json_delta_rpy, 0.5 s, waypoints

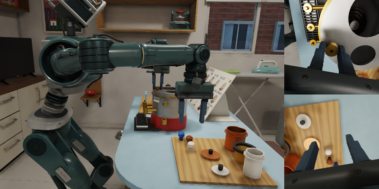R 489 -404 190, 0 -1 -100, -100 4 0, 57. L 441 -2 213, 0 0 -100, 95 -31 0, 25. Base. Camera 266 -1037 428, 9 97 -24, 100 -9 2

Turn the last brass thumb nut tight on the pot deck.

{"right": {"position": {"x": 0.0, "y": 0.1, "z": -0.1}, "rotation": {"roll": 0.6, "pitch": 0.1, "yaw": 0.0}}, "left": {"position": {"x": 0.1, "y": 0.2, "z": -0.2}, "rotation": {"roll": 0.0, "pitch": 0.0, "yaw": -63.8}, "grip": 0.18}, "base": {"forward": -0.4, "left": 0.3, "turn_left": 0.0}}
